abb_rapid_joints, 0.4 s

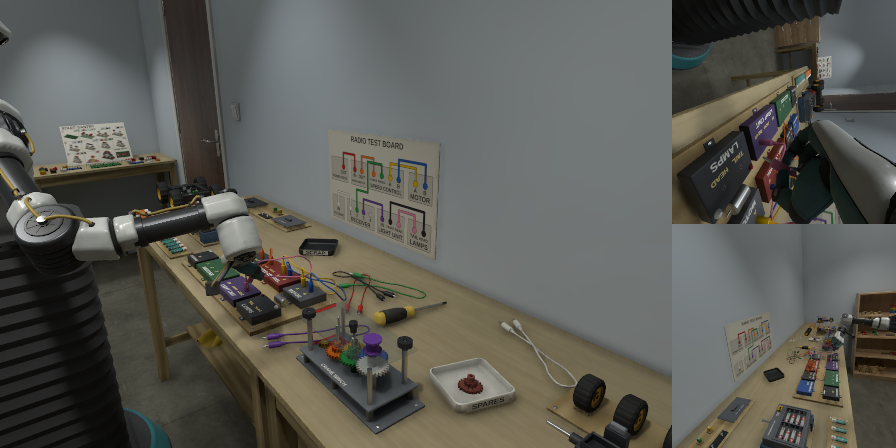R joints 15 61 77 114 -83 -132, 459 -456 100, 63 23 -74, -28 96 6, 0, tips 18 36 106, 19 56 108, 7 46 63, -10 43 56, -22 42 51. Torso joints 341. Base. Camera 80 -1366 533, 53 79 -31, 82 -56 -3
MoveAbsJ [15.3,61.3,77.0,113.9,-83.4,-131.7], vmax, fine, tool0;
g_MoveTo 0.0;
Set_thumb [17.8,35.9,105.9];
Set_index [18.5,56.1,108.1];
Set_middle [6.6,45.6,62.6];
Set_ring [-10.3,43.3,55.8];
Set_little [-22.0,41.9,50.9];
Set_torso [340.6];
Set_base [0.0,0.0,0.0];

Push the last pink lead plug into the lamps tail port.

MoveAbsJ [18.4,55.6,74.1,107.6,-85.3,-132.2], vmax, fine, tool0;
g_MoveTo 0.6;
Set_thumb [18.3,46.9,99.9];
Set_index [20.5,45.0,101.1];
Set_middle [6.6,45.7,61.9];
Set_ring [-10.8,43.8,55.2];
Set_little [-22.0,41.9,49.9];
Set_base [0.2,0.1,0.0];
